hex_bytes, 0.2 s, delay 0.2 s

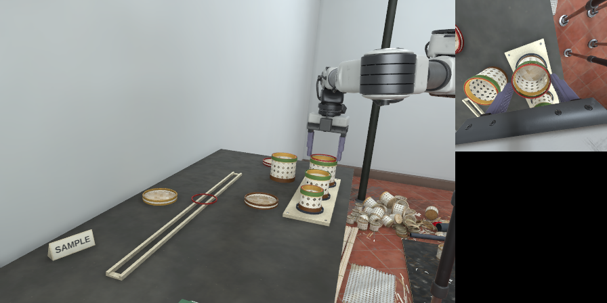R 305 257 1021, 0 100 0, 89 0 -45, 77. Base. Camera 357, 1 25 97, 100 -5 0

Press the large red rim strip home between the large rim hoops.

7FE80680280080080029A800800800
